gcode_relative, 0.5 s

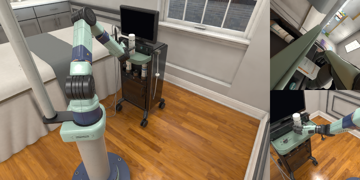R 305 658 901, 70 71 0, -71 70 -4, 79, tips 15 0 124, 21 94 125, 4 93 125, -12 94 122, -27 94 107. Camera 217 -652 1449, 8 79 -61, 100 -10 0

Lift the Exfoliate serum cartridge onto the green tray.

G91 G1 X-54.8 Y-55.8 Z15.9 A0.0 B0.0 C0.0 S79.1
